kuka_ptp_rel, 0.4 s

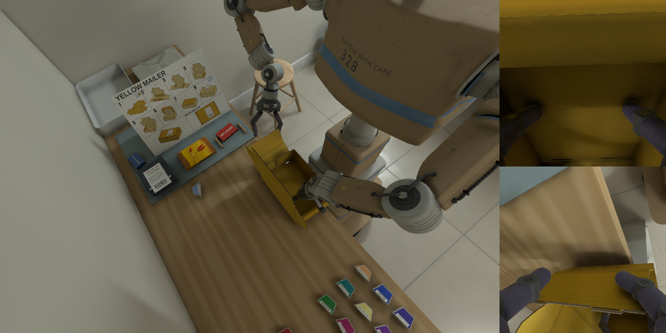R joints 60 63 -114 132 -9 -46 -40, 292 -225 108, 44 32 -84, -84 48 -26, 63, tips 0 -40 146, 0 40 147. L joints 70 10 -120 81 -33 -7 -24, 325 30 18, -1 -38 -93, 100 -4 0, 79, tips 0 48 146, 0 -48 146. Torso joints 619. Base. Camera 615 285 950, -19 -44 -88, -81 57 -11

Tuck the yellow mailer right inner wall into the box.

R: PTP_REL {A1 17.21, A2 -24.10, A3 -3.42, A4 2.76, A5 -40.78, A6 -5.28, A7 72.64}
R: GRIP(60.3)
R: SET_index({index_x 0.0, index_y -0.9, index_z 0.0})
L: PTP_REL {A1 0.12, A2 0.08, A3 0.07, A4 0.36, A5 -0.11, A6 -0.19, A7 0.15}
L: GRIP(77.9)
SET_torso({t1 -0.9})
